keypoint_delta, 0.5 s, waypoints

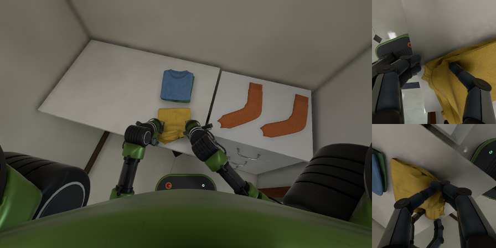R 17 733 287, -13 93 34, 33 36 -87, 0, tips 0 -5 142, 12 2 143, -12 11 146. L -142 770 275, 2 100 6, 41 -7 91, 54, tips 0 38 146, 12 -33 147, -12 -33 147. Base. Camera 1572, 0 91 40, 100 0 0

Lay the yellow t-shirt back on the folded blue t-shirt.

R500500500t500514493i500492496m500485493 L499502497499499500504501511t500494500i500500500m500500500 B500500500
